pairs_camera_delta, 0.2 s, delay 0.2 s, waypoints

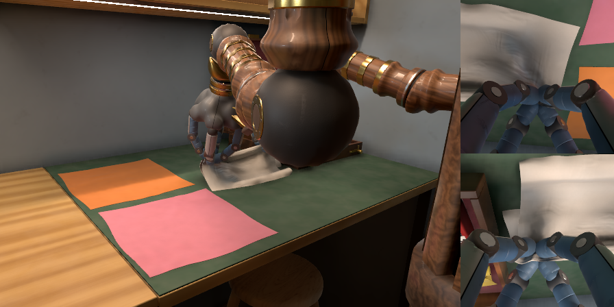R 99 -21 1020, -30 83 46, -94 -33 -2, 9, tips 0 -16 176, 12 -1 175, -1 13 175, -11 1 174. L -45 7 911, -15 81 57, -17 54 -82, 3, tips 0 13 177, 10 2 176, 1 -10 175, -12 -2 177. Base. Camera 324, 3 -96 -28

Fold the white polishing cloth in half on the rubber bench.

R: position x=-12 y=+3 z=+16 rotation rx=-1.5 ry=+0.2 rz=-0.7 grip=-9 thumb thumb_x=+0 thumb_y=+4 thumb_z=-2 index index_x=-5 index_y=+1 index_z=-3 middle middle_x=+1 middle_y=-6 middle_z=-3 ring ring_x=+2 ring_y=+0 ring_z=-2 | L: position x=-13 y=+3 z=+16 rotation rx=-1.0 ry=+0.2 rz=-0.7 grip=-3 thumb thumb_x=+0 thumb_y=-7 thumb_z=-4 index index_x=-7 index_y=-1 index_z=-4 middle middle_x=-1 middle_y=+6 middle_z=-4 ring ring_x=+10 ring_y=+2 ring_z=-5 | base forward=-1 left=+1 turn_left=+0.0
